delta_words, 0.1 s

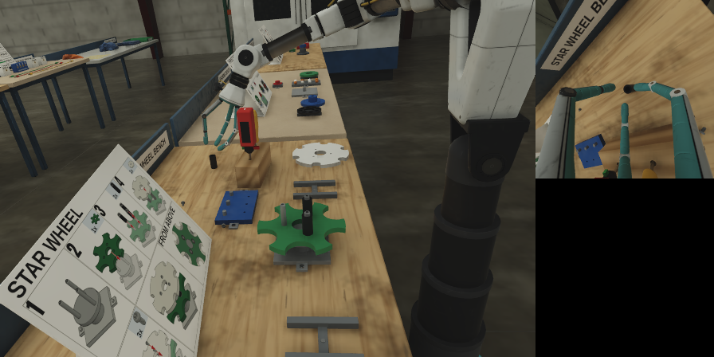R -214 431 1125, -47 87 -17, 81 50 29, 41, tips 0 -27 199, 23 14 199, -23 14 199. Base. Camera 515, -4 45 89, 100 9 0

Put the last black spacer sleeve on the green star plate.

R left 5 down 20 near 3 tipaway 0t500501499i500500500m500500500
